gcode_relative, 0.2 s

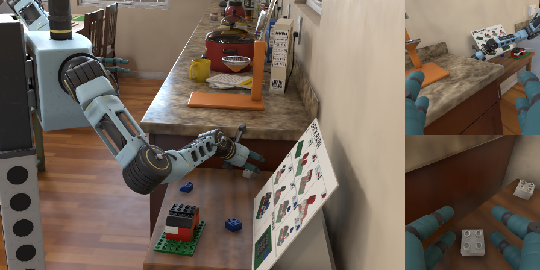R 587 -195 47, 79 30 -53, 36 -93 0, 45, tips 18 -30 131, 19 31 131, -19 30 131, -19 -31 131. L 283 340 242, 42 -91 -7, -89 -40 -21, 112, tips 19 66 131, 19 -66 131, -19 -66 131, -19 66 131. Base. Camera -182 -1474 682, 40 85 -35, 91 -41 3

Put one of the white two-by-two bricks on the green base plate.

T1 G91 G1 X0.0 Y0.5 Z-5.5 A0.0 B0.0 C0.0 S25.7
T1 M100 (thumb) 0.0 12.0 0.0
T1 M100 (index) 0.0 -12.4 -0.2
T1 M100 (middle) 0.0 -11.6 -0.1
T1 M100 (ring) 0.0 11.6 -0.1
